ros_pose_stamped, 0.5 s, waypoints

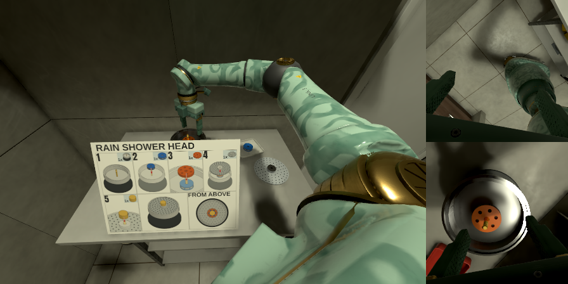R 570 -316 173, -1 0 -100, -98 -20 1, 76. L 344 386 351, 0 0 -100, 0 -100 0, 110. Base. Head -41 42. Camera 135 -55 545, 56 -49 -67, -66 -75 0
right_pose: {position: {x: 0.5696, y: -0.3157, z: 0.1733}, orientation: {x: 0.774, y: -0.633, z: -0.006, w: 0.004}}
right_gripper: {position: 0.0763}
left_pose: {position: {x: 0.3441, y: 0.3862, z: 0.3508}, orientation: {x: 1.000, y: -0.001, z: 0.000, w: 0.001}}
left_gripper: {position: 0.1100}
base: {forward: 0.0000, left: 0.0000, turn_left: 0.000}
head: {pan: -0.716, tilt: 0.733}

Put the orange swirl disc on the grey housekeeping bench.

right_pose: {position: {x: 0.5891, y: -0.3029, z: 0.1614}, orientation: {x: 0.775, y: -0.632, z: -0.003, w: 0.001}}
left_pose: {position: {x: 0.3439, y: 0.3859, z: 0.3510}, orientation: {x: 1.000, y: -0.001, z: 0.000, w: 0.001}}
